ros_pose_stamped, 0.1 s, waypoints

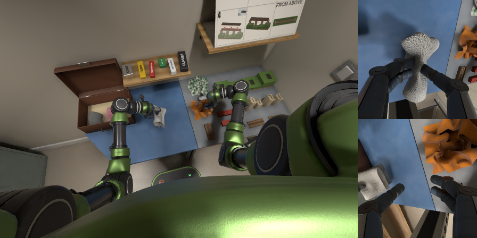R 489 -258 162, 13 48 -87, -22 -84 -50, 46, tips 0 -32 145, 12 31 147, -12 31 147. L 502 32 150, 11 -33 -94, -3 -94 33, 7, tips 0 13 142, 12 -10 144, -12 -13 145. Base. Camera 92 -15 939, 40 -10 -91, -24 -97 0
right_pose: {position: {x: 0.4888, y: -0.2579, z: 0.1620}, orientation: {x: -0.958, y: 0.125, z: -0.035, w: 0.255}}
right_gripper: {position: 0.0465}
right_thumb: {thumb_x: 0.0000, thumb_y: -0.0321, thumb_z: 0.1453}
right_index: {index_x: 0.0115, index_y: 0.0315, index_z: 0.1469}
right_middle: {middle_x: -0.0115, middle_y: 0.0314, middle_z: 0.1469}
left_pose: {position: {x: 0.5017, y: 0.0319, z: 0.1503}, orientation: {x: 0.984, y: -0.005, z: 0.054, w: 0.168}}
left_gripper: {position: 0.0075}
left_thumb: {thumb_x: 0.0000, thumb_y: 0.0127, thumb_z: 0.1423}
left_index: {index_x: 0.0115, index_y: -0.0105, index_z: 0.1440}
left_middle: {middle_x: -0.0115, middle_y: -0.0133, middle_z: 0.1449}
base: {forward: 0.0000, left: 0.0000, turn_left: 0.000}

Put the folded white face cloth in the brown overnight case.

right_pose: {position: {x: 0.4885, y: -0.2578, z: 0.1620}, orientation: {x: -0.958, y: 0.125, z: -0.035, w: 0.255}}
right_gripper: {position: 0.0470}
right_thumb: {thumb_x: 0.0000, thumb_y: -0.0315, thumb_z: 0.1453}
right_index: {index_x: 0.0115, index_y: 0.0310, index_z: 0.1469}
right_middle: {middle_x: -0.0115, middle_y: 0.0310, middle_z: 0.1469}
left_pose: {position: {x: 0.5085, y: 0.0664, z: 0.2009}, orientation: {x: 0.985, y: 0.002, z: 0.073, w: 0.159}}
left_gripper: {position: 0.0000}
left_thumb: {thumb_x: 0.0000, thumb_y: -0.0068, thumb_z: 0.1324}
left_index: {index_x: 0.0115, index_y: 0.0054, index_z: 0.1371}
left_middle: {middle_x: -0.0115, middle_y: 0.0035, middle_z: 0.1376}
base: {forward: 0.0000, left: 0.0002, turn_left: 0.000}
